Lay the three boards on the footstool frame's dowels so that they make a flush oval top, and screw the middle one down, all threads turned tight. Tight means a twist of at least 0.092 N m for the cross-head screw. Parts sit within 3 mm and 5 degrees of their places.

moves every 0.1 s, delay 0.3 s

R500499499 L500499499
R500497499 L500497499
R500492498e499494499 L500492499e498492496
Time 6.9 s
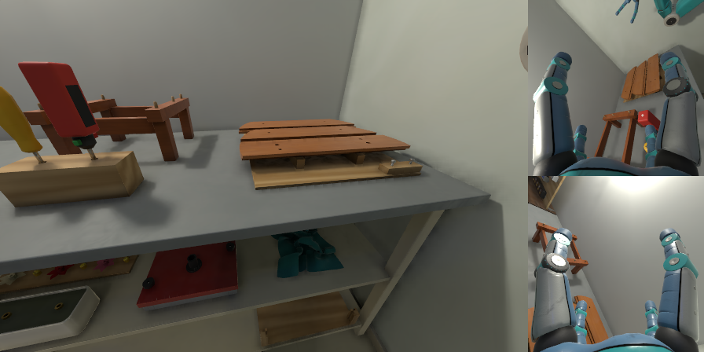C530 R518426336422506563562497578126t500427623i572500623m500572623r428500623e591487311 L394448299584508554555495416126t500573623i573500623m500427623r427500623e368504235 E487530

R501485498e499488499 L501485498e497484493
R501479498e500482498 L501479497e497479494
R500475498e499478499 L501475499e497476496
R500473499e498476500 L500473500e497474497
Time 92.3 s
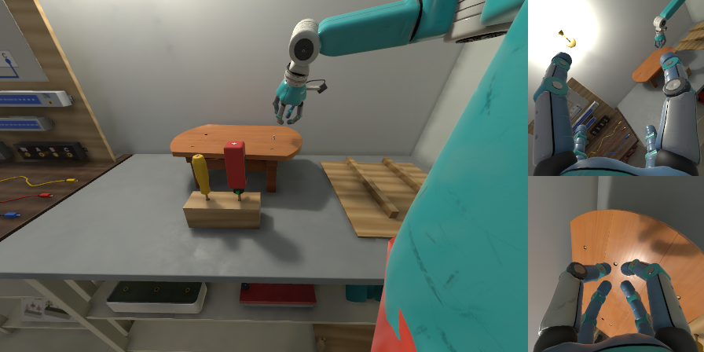C532 R516534399487585552440535428022t500482623i518500623m500518623r483500623e588478345 L372448223536508593593495465126t500573623i573500623m500427623r427500623e391500149 E451531

R510497498516502507500
R506498499509501504500
hold
R500498500501500500500
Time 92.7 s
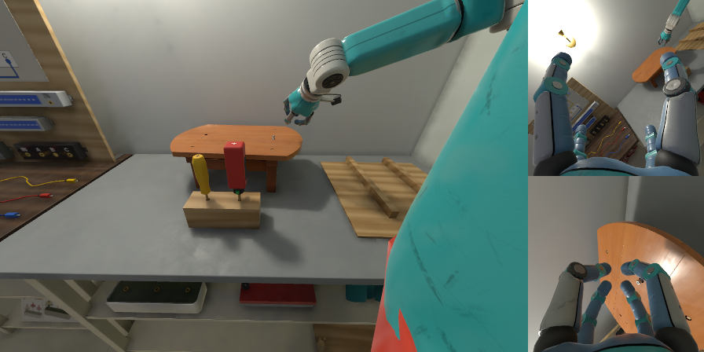C532 R523533398480559578431548445022t500482623i518500623m500518623r483500623e599474339 L372448223536508593593495465126t500573623i573500623m500427623r427500623e391500149 E451531

hold
hold
B500500499
B500500493
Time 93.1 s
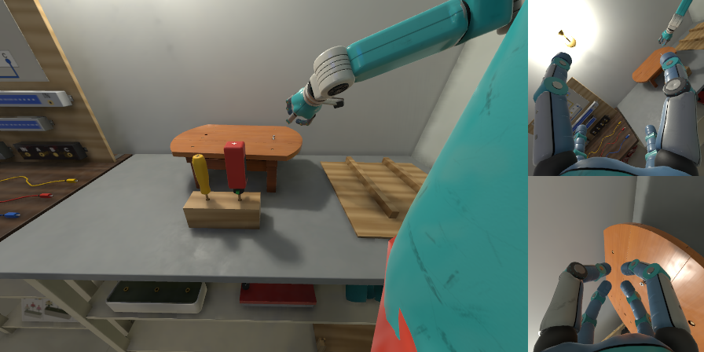C532 R523532398479557580430549447022t500482623i518500623m500518623r483500623e599474339 L372448223536508593593495465126t500573623i573500623m500427623r427500623e391500149 E451531

B500500481
R502499499 L501499500 B500500466
R503499499 B499499453
R502499500 L501498501 B499498443
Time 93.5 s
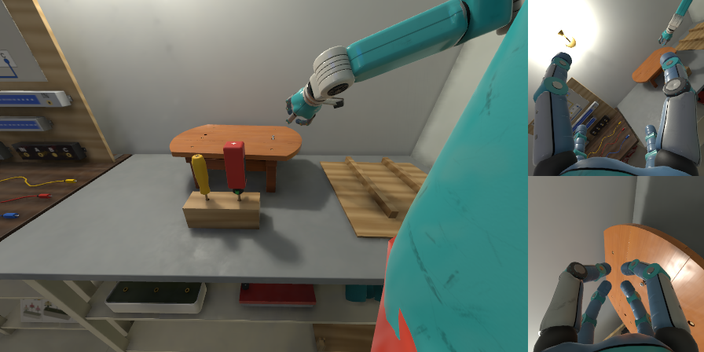C532 R523532398479557580430549447022t500482623i518500623m500518623r483500623e599474339 L372448223536508593593495465126t500573623i573500623m500427623r427500623e392500149 E451531

L500499501 B500497435
L500499501 B500495430
R500499500500501500500 B499494427
B499491426
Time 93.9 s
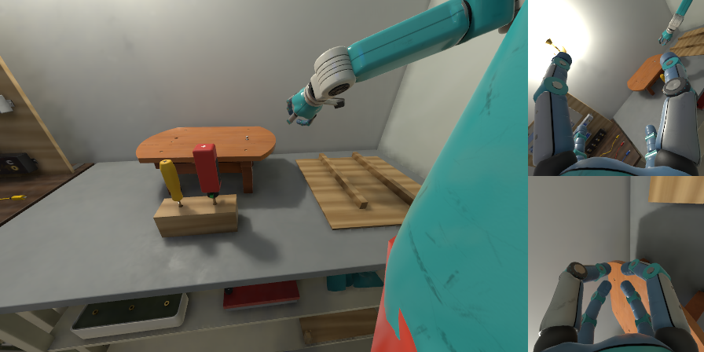C532 R524533397479557580430549447022t500482623i518500623m500518623r483500623e599474338 L372448224536508593593495465126t500573623i573500623m500427623r427500623e391500150 E451531

R501499500 B500489427
L500499502 B499487433
B498486444
B498484452
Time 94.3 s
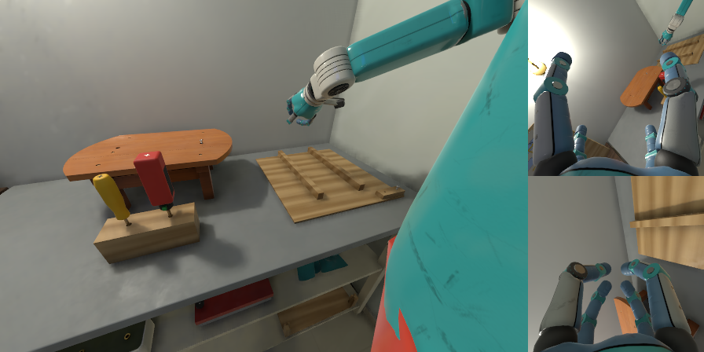C532 R524532398480557580430549448022t500482623i518500623m500518623r483500623e596474341 L372448224536508593593495465126t500573623i573500623m500427623r427500623e393500146 E451531

L501499498 B498482462
R499500501 B497480474
L500499499 B497480487
R500497499
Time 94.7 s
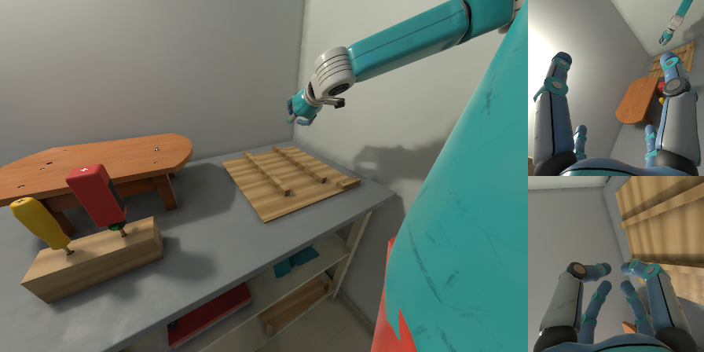C532 R524533398480557580430548448022t500482623i518500623m500518623r483500623e599474339 L372448224536508593593495465126t500573623i573500623m500427623r427500623e391500150 E451531

R500498499
R500499499500499500500
R500499500 L500499499
hold
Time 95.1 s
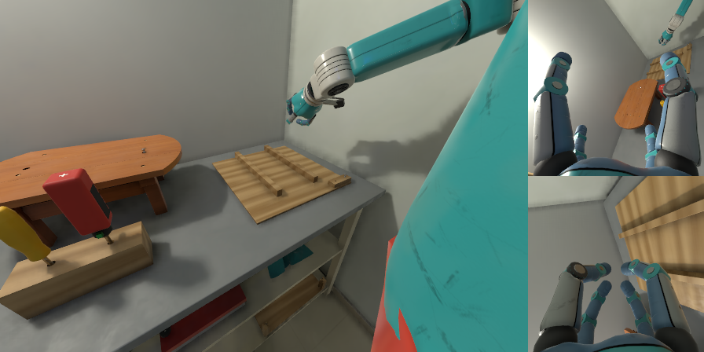C532 R523532398480557580430549448022t500482623i518500623m500518623r483500623e599474339 L372448224536508593593495465126t500573623i573500623m500427623r427500623e391500150 E451531

hold
hold
hold
hold
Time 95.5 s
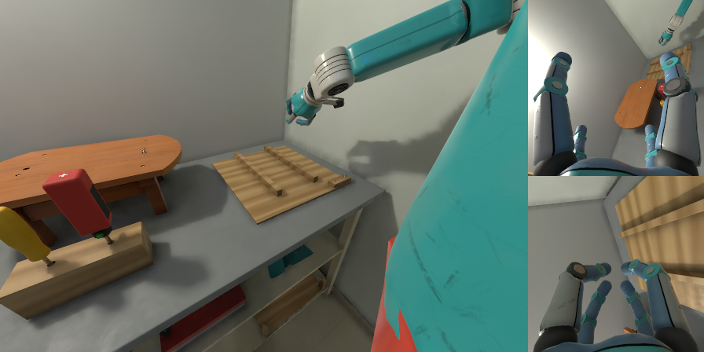C532 R523533398479557580431549447022t500482623i518500623m500518623r483500623e599474339 L372448223536508593593495465126t500573623i573500623m500427623r427500623e391500149 E451531

R514505498493502498500 B500500500
R528512496486504497500
R537519496480505496500
R547523492476506495500 L502498499
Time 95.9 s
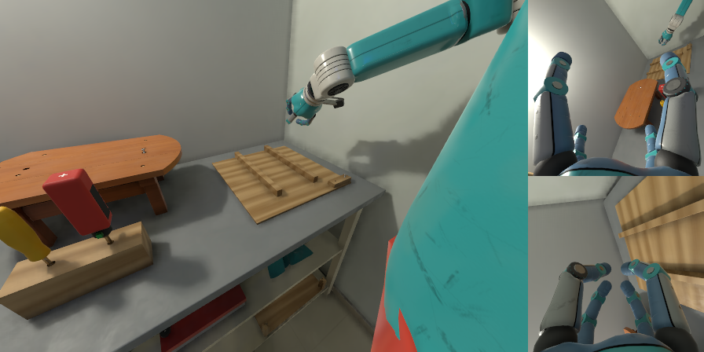C532 R524533398479558579431548446022t500482623i518500623m500518623r483500623e599474339 L372448223536508593593495465126t500573623i573500623m500427623r427500623e391500149 E451531

R552525491475507496500 L503497499
R549528493474507497500
R545530495474507497500
R543531494474507498500
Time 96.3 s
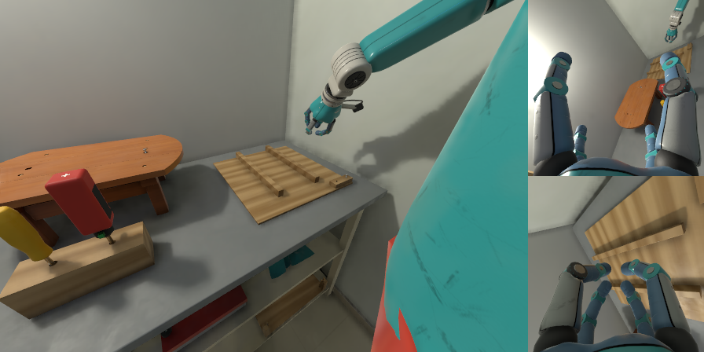C532 R542543395490581558429535439022t500482623i518500623m500518623r483500623e601462336 L372448224536508593593495465126t500573623i573500623m500427623r427500623e391500150 E451531

R539530493476506499500 L503498498
R534527495479504499500
R525522496483503499500 L500499498
R518516497487502500500
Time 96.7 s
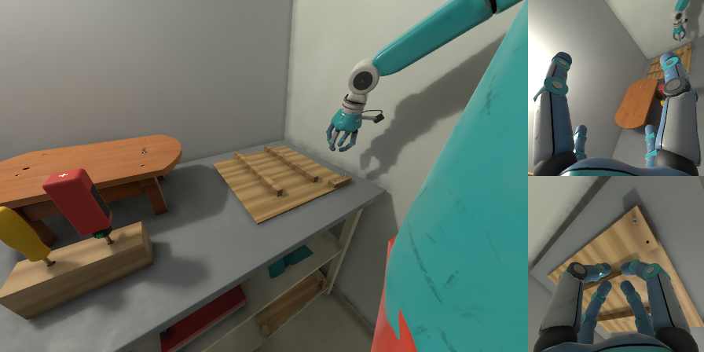C532 R564559392499598519422511438022t500482623i518500623m500518623r483500623e602464336 L372448224536508593593495465126t500573623i573500623m500427623r427500623e391500150 E451531

R510508498493501500500
R504502499
hold
hold
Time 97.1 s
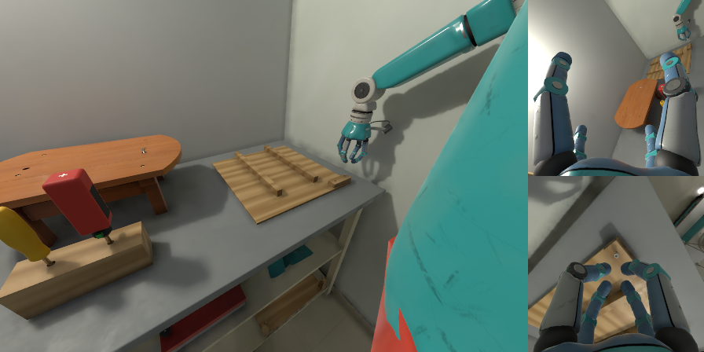C532 R573567390500600500420500440022t500482623i518500623m500518623r483500623e602473337 L372448223536508593593495465126t500573623i573500623m500427623r427500623e391500149 E451531

hold
hold
R500507499
R500516499
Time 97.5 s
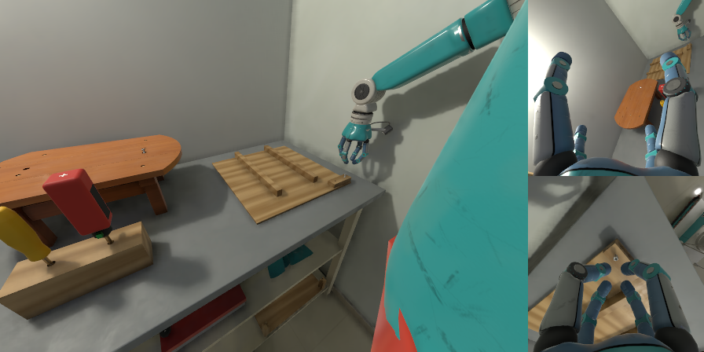C532 R573567390500600500420500440022t500482623i518500623m500518623r483500623e602474337 L372448223536508593593495465126t500573623i573500623m500427623r427500623e391500149 E451531

R501520500
R501520500
R501519499
R501516500
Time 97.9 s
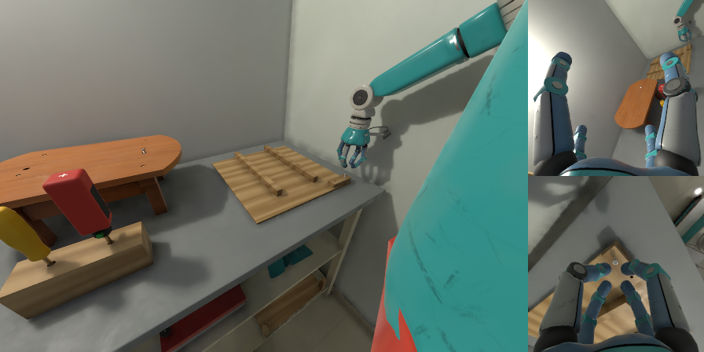C532 R573572390500600500420500440022t500482623i518500623m500518623r483500623e601477337 L372448223536508593593495465126t500573623i573500623m500427623r427500623e391500149 E451531

R500511500
R500508500
R501504500
hold
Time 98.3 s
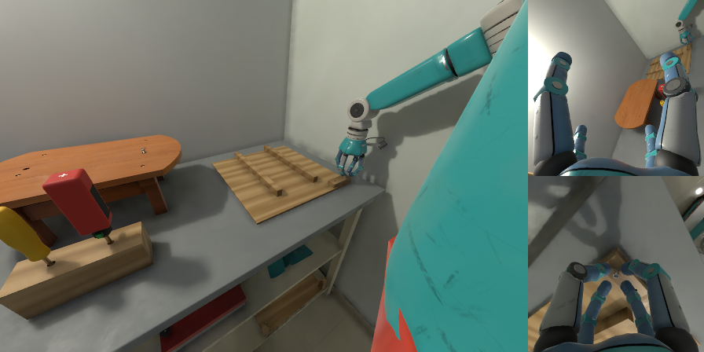C532 R573581390500600500420500440022t500482623i518500623m500518623r483500623e600485337 L372448223536508593593495465126t500573623i573500623m500427623r427500623e391500149 E451531

R500499499
hold
Rt500503500i496500500m500496500r503500500
Rt500504500m500495500r504500500
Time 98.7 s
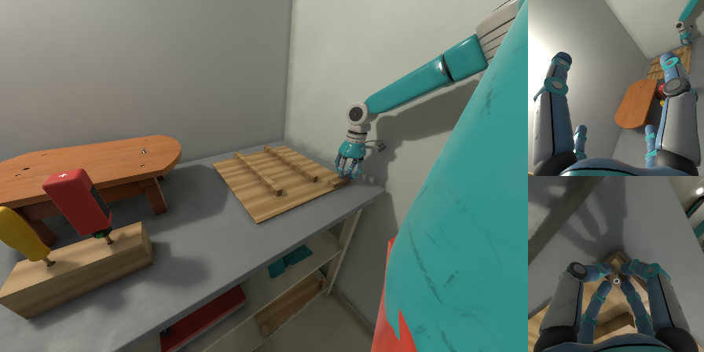C532 R573582390500600500420500440022t500482623i518500623m500518623r483500623e600486337 L372448223536508593593495465126t500573623i573500623m500427623r427500623e391500149 E451531

Ri496500500
Rt500504500i495500500m500495500r504500500
Rt500504500i495500500m500495500r504500500
Ri495500500m500495500r504500500
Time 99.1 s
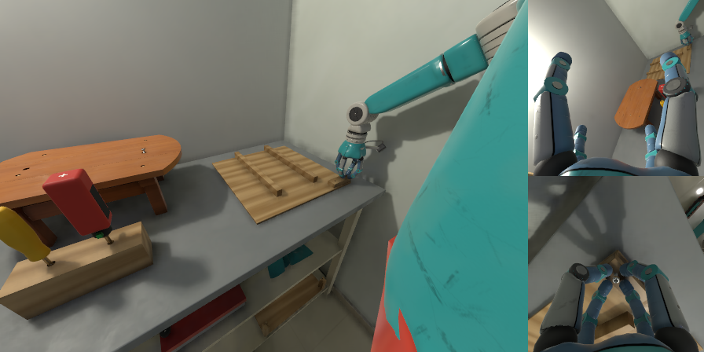C532 R573582390500600500420500440015t500486623i515500623m500514623r485500623e600486337 L372448223536508593593495465126t500573623i573500623m500427623r427500623e391500149 E451531

Rt500504500i495500500m500495500r504500500
Rt500504500i495500500m500494500r505500500
Rt500499500m500499499r501500500
Rt500502498i495500497m500493496r505500497
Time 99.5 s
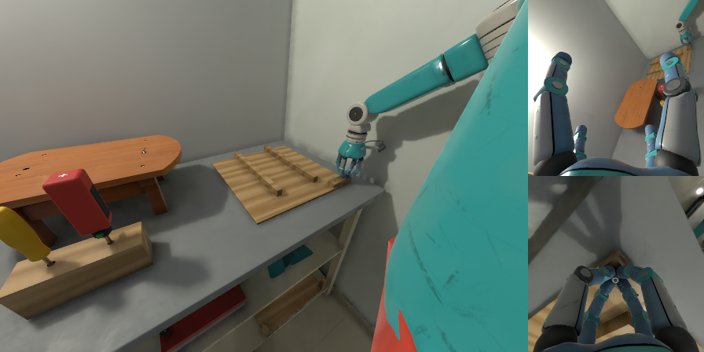C532 R573582390500600500420500440007t500489623i510500623m500510624r489500623e600486337 L372448223536508593593495465126t500573623i573500623m500427623r427500623e391500149 E451531

Rt500506496i490500493m500489493r510500494
Rt500510495i487500491m500486492r514500492
Rt500508496
hold
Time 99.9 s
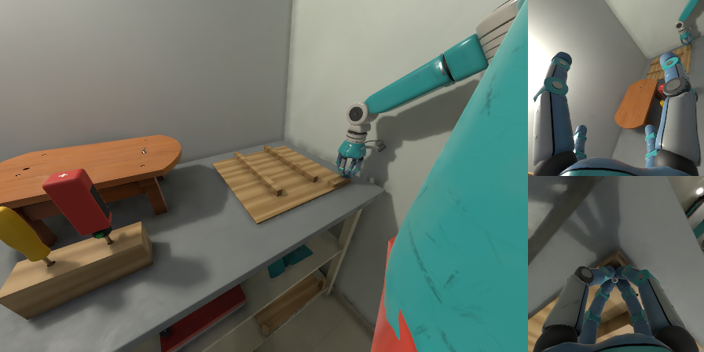C532 R573582390500600500420500440002t500491622i506500622m500506622r492500622e600486337 L372448223536508593593495465126t500573623i573500623m500427623r427500623e391500149 E451531

Rt500506497
hold
Ri490500495
R500496500
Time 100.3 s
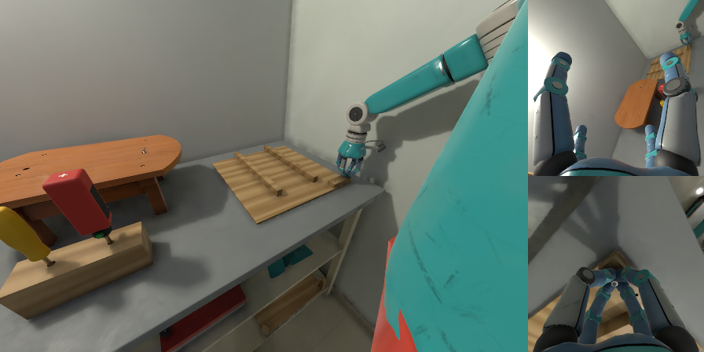C532 R573582390500600500420500440000t500492622i505500621m500505622r493500622e600486337 L372448223536508593593495465126t500573623i573500623m500427623r427500623e391500149 E451531

R498485501
R495473503
R484465508500498500500
R473462513500496500500
